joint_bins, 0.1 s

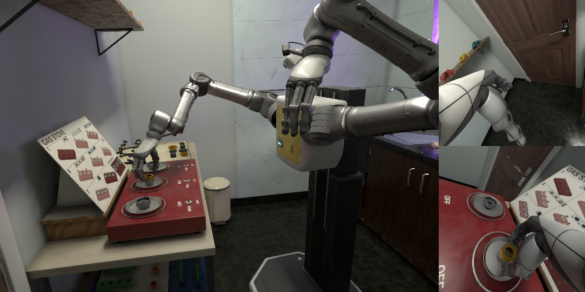R joints 105 49 -110 102 78 -29 45, 710 -52 123, 0 0 -100, 75 66 0, 51, tips 13 17 134, 26 84 136, 7 84 136, -11 45 64. L joints 110 120 -62 117 -88 111 -120, 343 481 406, 0 0 -100, -71 -70 0, 104, tips 9 10 133, 25 -112 135, 6 -113 135, -11 -113 131. Torso joints 656. Base. Camera 643 1016 535, -21 -94 -28, -97 23 -4

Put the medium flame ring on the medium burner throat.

128 128 128 128 128 128 128 139 128 128 128 128 128 128 128 128 128 128 127 130 128 128 128 128 128 128 128 255 128 128 128 128 128 128 128 128 128 128 128 128 128 128 128 128
